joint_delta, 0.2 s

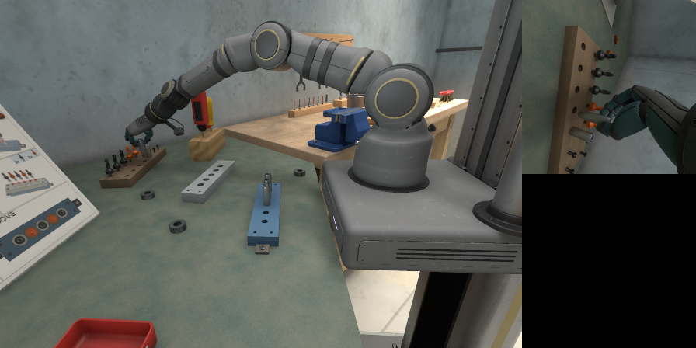R joints 26 62 7 53 35 14 -106, 718 -251 950, 40 -58 -71, 83 56 0, 10, tips 13 27 104, 20 51 105, 5 50 105. Torso joints 579. Base. Camera 262 509 1167, 10 -91 -39, -100 -9 -4

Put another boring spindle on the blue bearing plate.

R491436506606507442510490t500506498i500496499m500498499
